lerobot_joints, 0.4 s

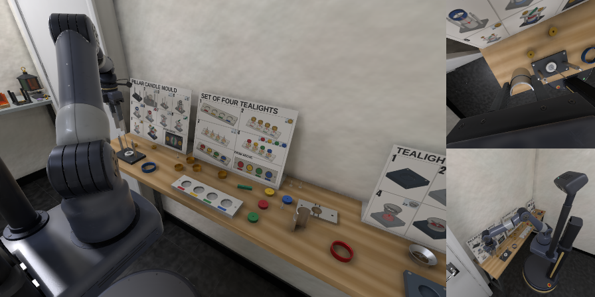R joints -53 52 54 0 74 -122, 414 461 163, 0 -1 -100, -9 -100 1, 45. Torso joints 506. Base. Camera -91 -452 535, 73 46 -51, 54 -84 1
{"j1.pos": -52.6, "j2.pos": 51.9, "j3.pos": 54.2, "j4.pos": -0.4, "j5.pos": 74.5, "j6.pos": -122.3, "grip.pos": 41, "t1.pos": 506.1, "forward.pos": 0.0, "left.pos": 0.0, "turn_left.pos": 0.0}

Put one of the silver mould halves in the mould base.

{"j1.pos": -48.2, "j2.pos": 42.1, "j3.pos": 76.9, "j4.pos": -0.6, "j5.pos": 61.9, "j6.pos": -132.2, "grip.pos": 32, "t1.pos": 506.0, "forward.pos": 0.0, "left.pos": 0.0, "turn_left.pos": 0.0}
